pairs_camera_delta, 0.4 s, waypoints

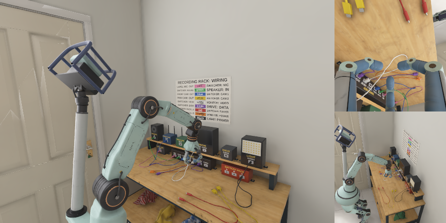R 144 315 1056, -4 96 26, -98 -9 17, 34, tips 0 -25 132, 22 13 132, -22 13 132. Base. Camera 628, -5 -99 -15

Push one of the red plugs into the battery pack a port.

position x=+0 y=+0 z=+1 rotation rx=-0.1 ry=+0.3 rz=+0.1 grip=+1 thumb thumb_x=+0 thumb_y=+1 thumb_z=+0 index index_x=+1 index_y=+0 index_z=+0 middle middle_x=+0 middle_y=+0 middle_z=+0 | base forward=+0 left=-55 turn_left=+0.0
